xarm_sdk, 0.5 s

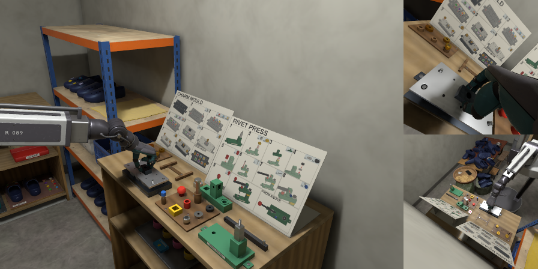R 662 -25 69, 0 0 -100, 100 9 0, 25, tips 14 27 122, 24 67 123, 6 67 123, -8 29 64, -17 31 56. Base. Camera 252 -1070 704, 50 76 -40, 84 -55 1
arm.set_servo_cartesian([661.8, -25.3, 68.8, -179.9, 0.1, 95.4])
arm.set_gripper_position(230)
arm.move_thumb(14.4, 26.8, 122.1)
arm.move_index(24.2, 66.6, 123.4)
arm.move_middle(6.0, 67.4, 123.5)
arm.move_ring(-8.0, 28.6, 64.1)
arm.move_little(-16.8, 31.4, 56.3)
base.move(0.0, 0.0, 0.0)

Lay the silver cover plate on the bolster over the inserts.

arm.set_servo_cartesian([661.4, -25.5, 64.5, -179.9, 0.1, 95.4])
arm.set_gripper_position(232)
arm.move_thumb(14.7, 26.0, 122.1)
arm.move_index(24.6, 67.3, 123.5)
arm.move_middle(6.6, 68.0, 123.8)
arm.move_ring(-8.4, 28.6, 64.6)
arm.move_little(-17.3, 31.4, 56.8)
base.move(-0.1, 0.0, 0.0)
